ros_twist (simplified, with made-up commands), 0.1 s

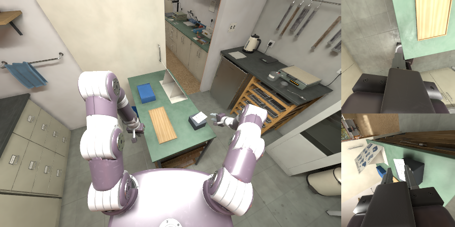R 603 -349 1007, 72 36 -59, -53 -28 -80, 34. L 399 205 1086, 11 0 -99, -3 -100 0, 0. Base. Head 0 52. Camera 20 -2 1794, 62 0 -79, 0 -100 0

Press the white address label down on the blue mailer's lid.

right_twist: {linear: {x: 0.009, y: -0.004, z: -0.015}, angular: {x: 0.00, y: 0.00, z: 0.00}}
right_gripper: {position: 0.034}
left_twist: {linear: {x: 0.000, y: 0.000, z: 0.000}, angular: {x: 0.00, y: 0.00, z: 0.00}}
left_gripper: {position: 0.000}
cmd_vel: {linear: {x: 0.000, y: 0.000}, angular: {z: 0.00}}
head: {pan: 0.00, tilt: 0.00}
